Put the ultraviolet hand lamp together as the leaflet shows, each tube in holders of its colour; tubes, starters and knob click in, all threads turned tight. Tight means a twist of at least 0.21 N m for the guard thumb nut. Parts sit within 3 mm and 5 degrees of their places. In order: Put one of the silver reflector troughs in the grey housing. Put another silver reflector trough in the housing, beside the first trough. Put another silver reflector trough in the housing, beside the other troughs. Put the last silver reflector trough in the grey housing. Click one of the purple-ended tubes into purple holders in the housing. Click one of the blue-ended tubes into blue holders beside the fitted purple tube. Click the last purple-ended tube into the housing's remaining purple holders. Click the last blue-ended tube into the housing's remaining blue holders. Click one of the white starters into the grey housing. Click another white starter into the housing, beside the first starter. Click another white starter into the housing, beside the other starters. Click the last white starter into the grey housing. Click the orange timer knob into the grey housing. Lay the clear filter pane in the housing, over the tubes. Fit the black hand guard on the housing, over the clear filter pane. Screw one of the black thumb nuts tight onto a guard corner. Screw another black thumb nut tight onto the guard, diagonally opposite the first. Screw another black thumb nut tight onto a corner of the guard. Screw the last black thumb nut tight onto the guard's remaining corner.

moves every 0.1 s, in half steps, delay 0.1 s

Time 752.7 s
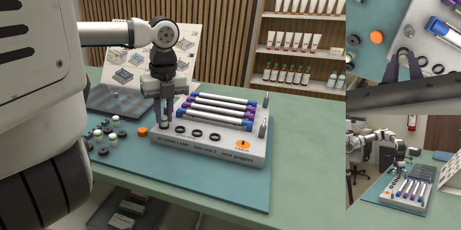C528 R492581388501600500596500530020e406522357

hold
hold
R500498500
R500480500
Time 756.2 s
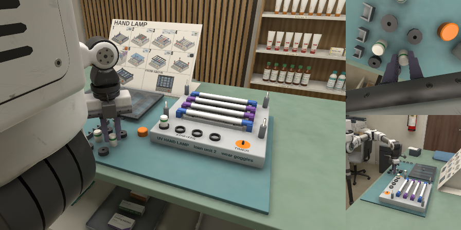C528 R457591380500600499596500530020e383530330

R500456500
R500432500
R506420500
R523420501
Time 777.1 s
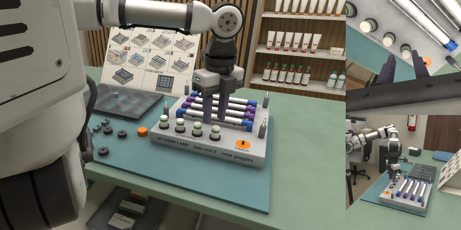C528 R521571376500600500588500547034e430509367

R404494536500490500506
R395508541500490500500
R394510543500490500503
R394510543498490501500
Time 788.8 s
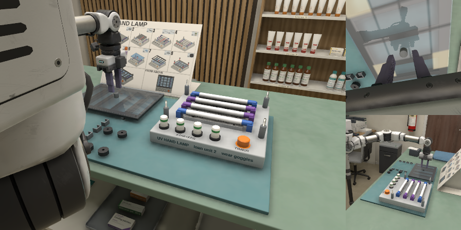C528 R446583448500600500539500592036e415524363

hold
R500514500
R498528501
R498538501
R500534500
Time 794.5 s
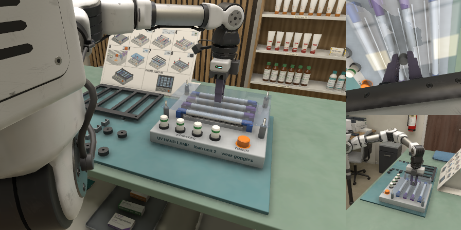C528 R533576410500600499539501592017e450514374

hold
hold
R500500500500500500515
hold
hold
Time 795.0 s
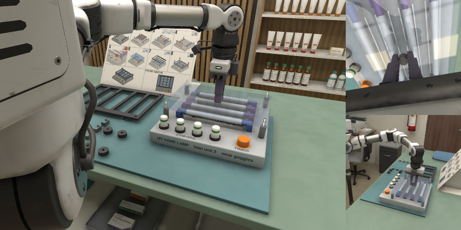C528 R533576409501600499539501592017e450514374

hold
R500498500
R500478500
R496456501500498500504
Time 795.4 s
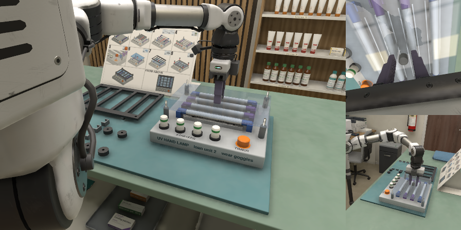C528 R533576409501600499539501592032e450514374

R478446509500490500500
R458454519500478500507
R434478528500466500500
R418500537500458500507
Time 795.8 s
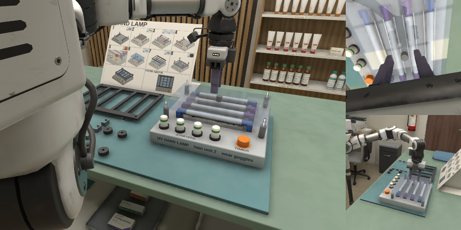C528 R529566411501600499532500595043e447509372

R408514541500452500500
R408516541500452500507
R407516539498452501500
R407514539500452503507
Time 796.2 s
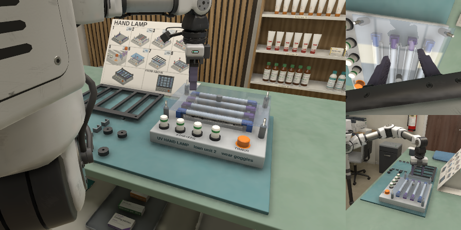C528 R511568419501600499500501600057e435509369

R408514541501452502500
R408514541500452500507
R407514539500452500500
R408514541500452500507
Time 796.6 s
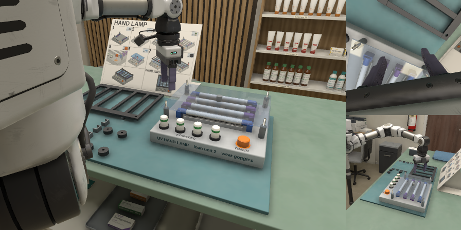C528 R492571427501600499466501594071e426510366

R408514541501454502500
R407514539500452500507
R407514539500452500500
R408514541500452500507
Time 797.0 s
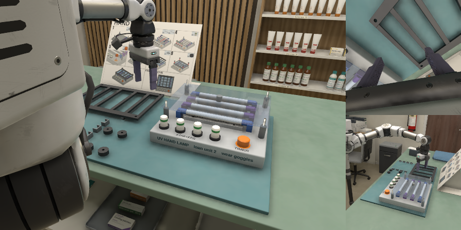C528 R473574436501600499436501577085e419511363

R408514541501452502500
R411518538501454502503
R426534531501462502500
R446550523500472500500
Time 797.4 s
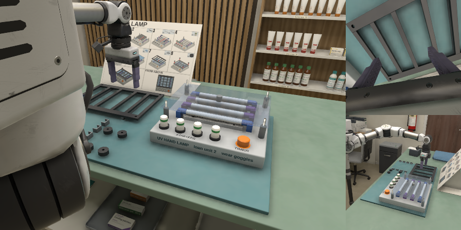C528 R454577444501600500414501551095e416514362

R469556514500484500500
R487548506
R497530500
hold
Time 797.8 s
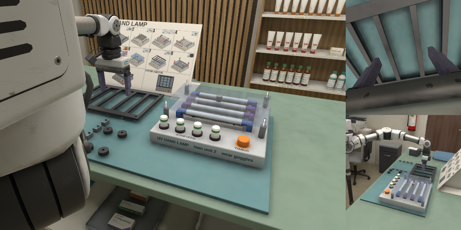C528 R446587447501600499408501539095e415520363

hold
hold
hold
R501508502
R501518502
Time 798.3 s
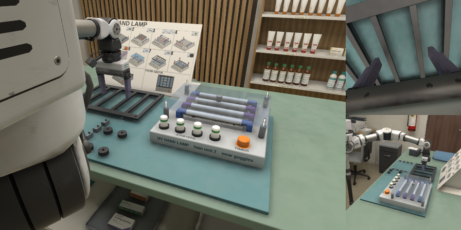C528 R446589447501600500408501539095e415520363

R501524502
R500522500
R500512500
R500504500
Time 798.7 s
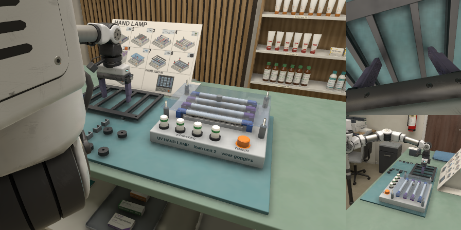C528 R446593447501600500408501539095e415522363

hold
R500500500500500500460
R500500500500500500460
R500500500500500500460
hold
R500500500500500500460
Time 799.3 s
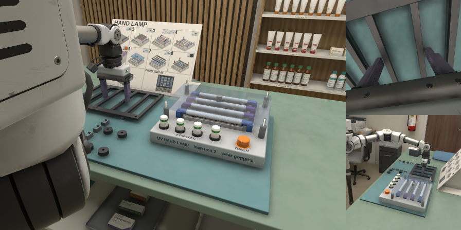C528 R446593447501600500408501539080e415523363

R500500500500500500490
R500500500500500500490
R500500500500500500490
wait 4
R500478500
R500454500
R500426500
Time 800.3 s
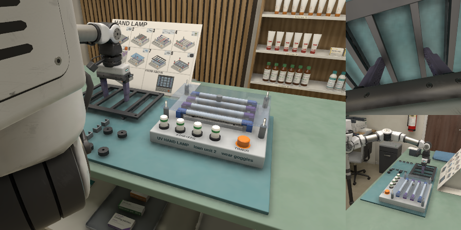C528 R446591447501600500408501539080e415522363

R502412499
R516408494
R535418485
R564444473e514458495
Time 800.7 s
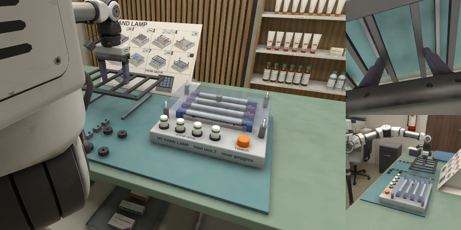C528 R449573447501600500408501539080e416514362

R587468463e516464497
R601484457
R604490454
R604492454
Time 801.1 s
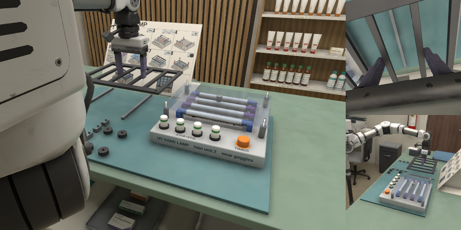C528 R466567439500600500408500539080e419507361

R602492453e523504514
R604490454e526510517
R602492456
R602490456
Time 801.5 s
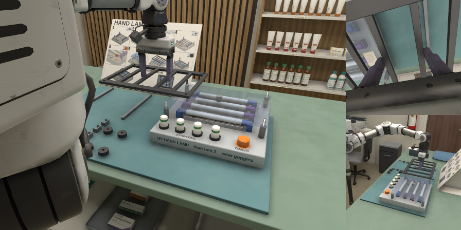C528 R490566428500600500408500539080e426506364

R604492454
R604492454500500500500e550510523
R602490456e551518525
R601492454
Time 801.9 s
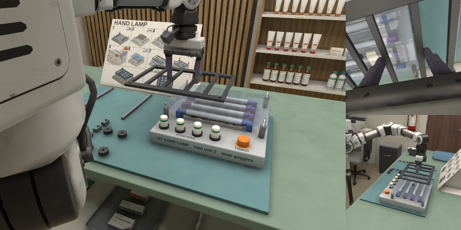C528 R509564420500600500408500538080e433505367

R601492454
R592502459
R577514467
R548530479
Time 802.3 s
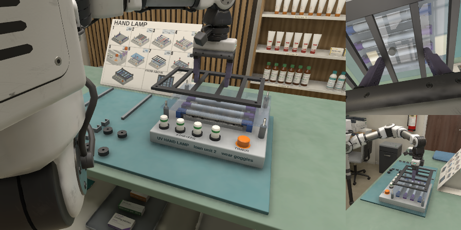C528 R530565410500600500408500539080e448507372

R523536490
R506526498
hold
hold
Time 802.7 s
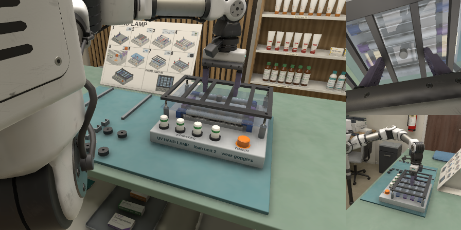C528 R533570409500600500408500539080e450509373

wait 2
R500500500
R500502500
R500506500
R500510500
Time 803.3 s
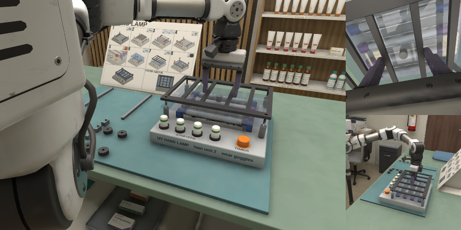C528 R533570409500600500408500539080e450509373

R500514500
R500516500
R500516500
R500516500
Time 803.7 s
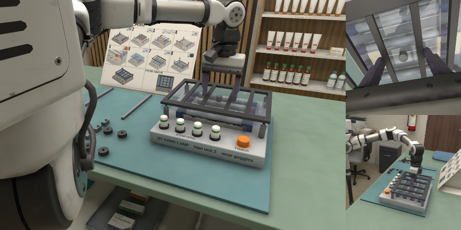C528 R533574409500600500408500539080e450510373

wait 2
R500500500
hold
R500500500500500500512
hold
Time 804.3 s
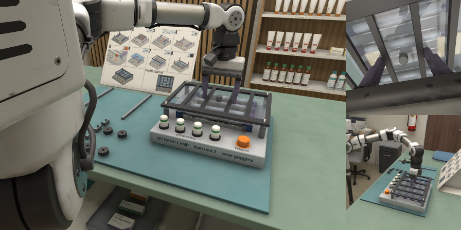C528 R533575409500600499408501539080e450512373

hold
hold
hold
hold
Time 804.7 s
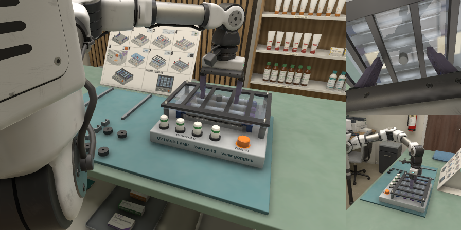C528 R533575409500600499408500539092e450511373

R500498500
R499480498
R495460497500498500496
R475450493500492500500
R451454487500486500489
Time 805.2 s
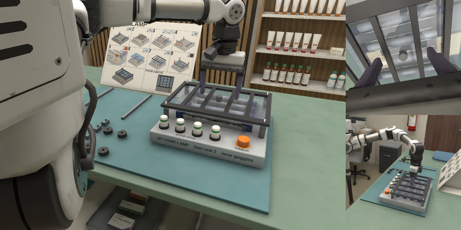C528 R533570409500600500407500538090e450510373

R425474481500476500500
R405494474500470500492e405508477
R396504472500468500500e398518472
R396506472499468498492e400508462
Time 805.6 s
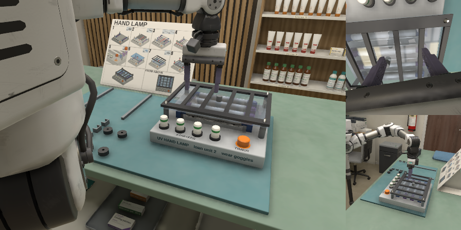C528 R516566404501600500402501521073e436506368

R396504472498466501500e408494453
R394504470498466501493e413492446
R396506472498466501500
R396506472498468501492
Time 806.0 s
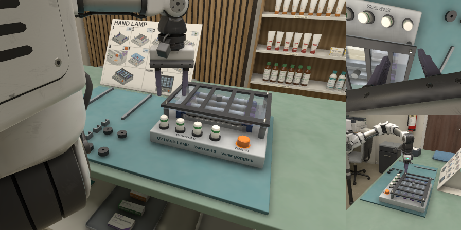C528 R495567399501600500400501497058e416506359

R396504472498468501500
R396506472500468500494
R402514474500468500500
R415526476498472501500
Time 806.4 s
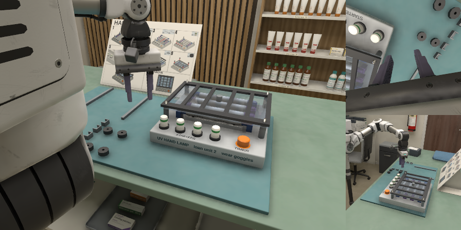C528 R473568393501600500403501474044e399505344

R440542483498482501500
R465556491498490501500
R483564496
R494564500500498500500
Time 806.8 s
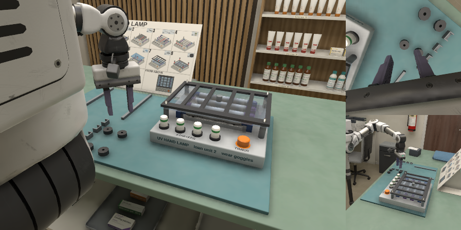C528 R462577390500600500407500462044e391507335

R500558500
R502546499
R502528499
R500510500
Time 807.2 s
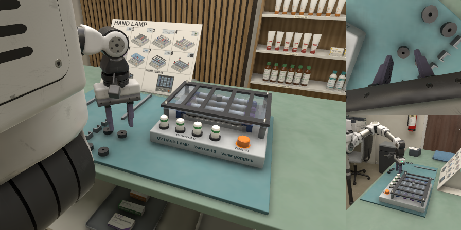C528 R462588390500600500408500462044e390513337

hold
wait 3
R498498501
hold
hold
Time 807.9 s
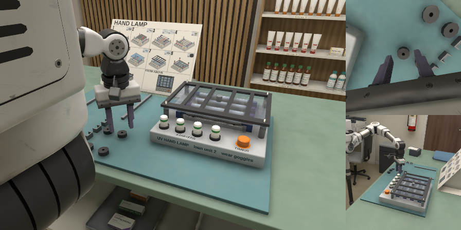C528 R462589390500600500407500462044e390513337

hold
R502512499
R502526499
R503532500
R500528500
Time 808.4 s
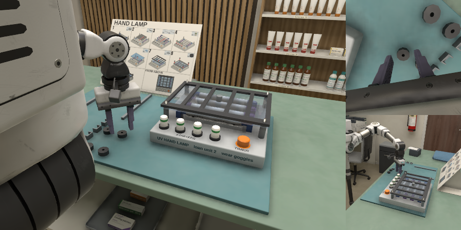C528 R462591390500600500407500462044e390514337

R500516500
hold
R500500500
R500500500500500500493
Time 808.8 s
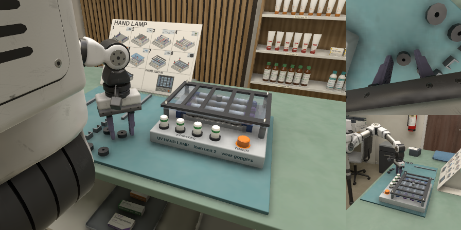C528 R462595390500600500407500462044e390516338

hold
hold
hold
R500500500500500500493
hold
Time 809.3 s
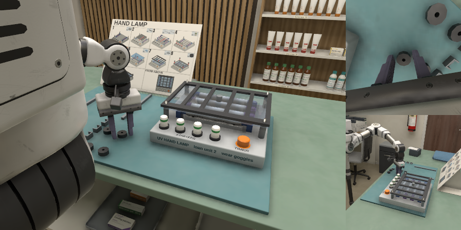C528 R462595390500600500407500462037e390516338

R500500500500500500493
hold
hold
hold
R500478500500500500493
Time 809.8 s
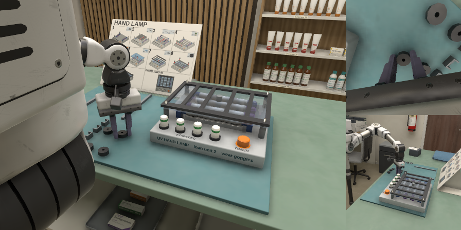C528 R462595390500600500407500462027e390516338

R500454500500500500504
R503430503500496500500e505472493
R509422511500492500500
R526428530500478500500
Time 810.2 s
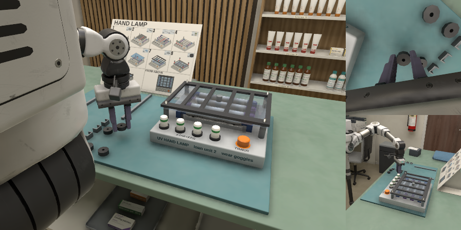C528 R462587390500600500408500461027e390512337

R544444547500462500500
R556462560498452501500
R561474566500448500500e560500565
R562480568500446500500e558520566
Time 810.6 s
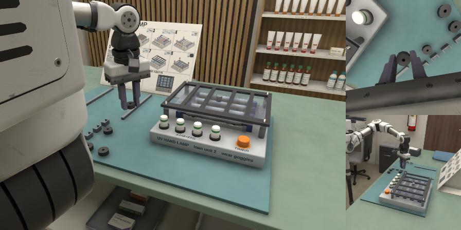C528 R470574398500600499419500441027e398506344

R562482568502446499500e561516561
R562482568502446499500
R562482568501446502500
R561482569501446502500
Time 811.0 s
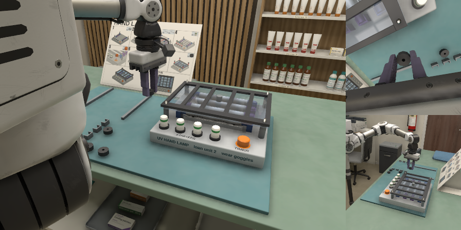C528 R483570412501600499448500415027e412508357

R562482568502446499500
R562482568502446499500
R562480568501446502500
R562480568501446502500
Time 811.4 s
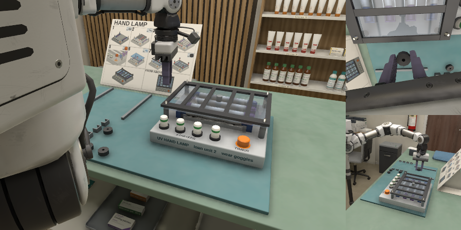C528 R495567427501600499484499401027e429507366

R561484566503446500500
R553496560502452499500
R544508550502462499500
R526526533501476502500
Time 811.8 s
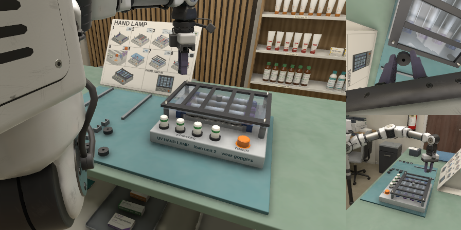C528 R508564440501600499522499402027e448508372

R513536515501488502500
R502528506
hold
hold
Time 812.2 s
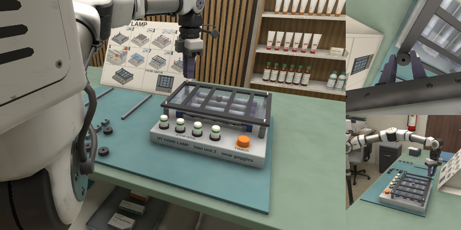C528 R512569444500600499533499406027e455512374

hold
R500504500
R500506500
R500510497
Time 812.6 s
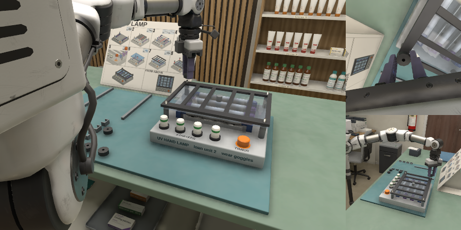C528 R512570444500600499533499406027e455512374

R500510497
R500512500
R500512503500508500500
R500510500500546500500
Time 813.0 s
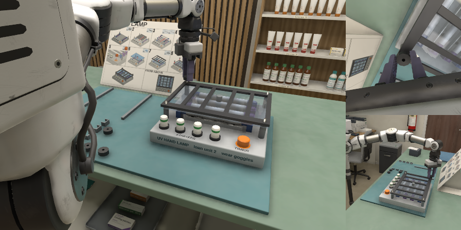C528 R512572444500600499533499405027e454513374

R500504497500588500500
R500504497500612500500
R500504497500618500500
R499504498500620500500
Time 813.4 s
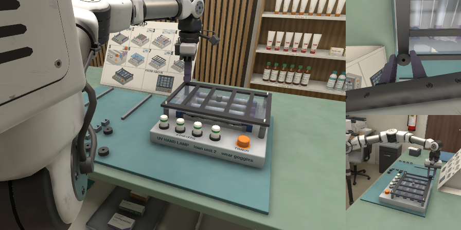C528 R512572444500600500472500404027e454515375

R499504498500620500500
R499504498500618500500
R499504498500618500500
R499504498500618500500
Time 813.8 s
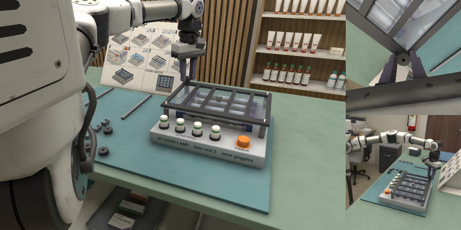C528 R511572444500600500410500456027e453516375

R499504498500620500500
R497504500499620498500
R498504501499618498500
R498504501500618500500
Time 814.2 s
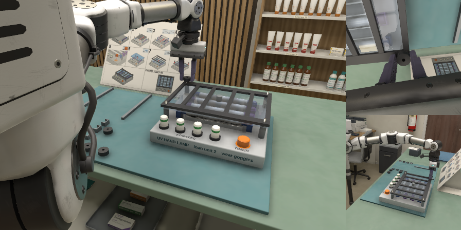C528 R511572444500600500407500538027e452518375

R498504501500618500500
R498504501500618500500
R498504501500618500500
R498504501500620500500
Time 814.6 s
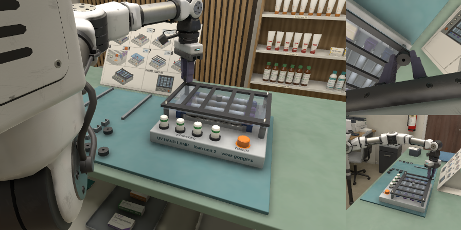C528 R511572444501600500465500594027e452520375

R501504502500620500500
R501504502500618500500
R501504502500618500500
R501502502500618500500
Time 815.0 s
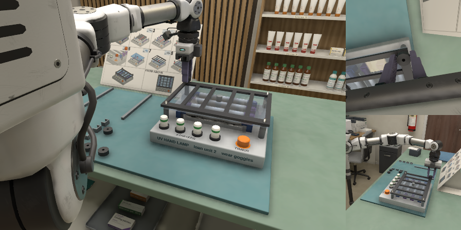C528 R511572444501600500546500589027e452521376

R501502502500620500500
R501502502500620500500
R503502500500618500500
R502502499500616500500
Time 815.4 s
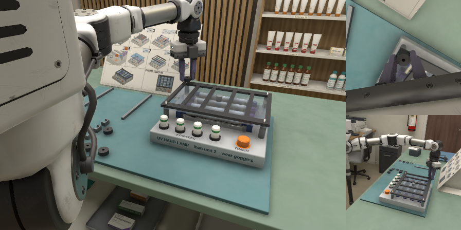C528 R511572445500600500597500524027e453522376

R502502499500610500500
R502502499500572500500
hold
hold
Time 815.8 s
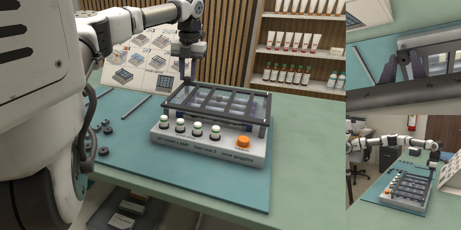C528 R511572445500600500593500463027e453523376

hold
R500502500500500500510
R500502500500500500508
hold
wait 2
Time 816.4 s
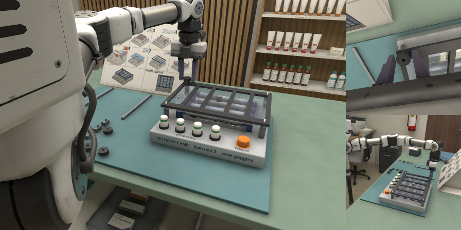C528 R511572444500600500592500462036e453523376

hold
R500500500500474500500
R500500500500430500500
R499500498500396500500
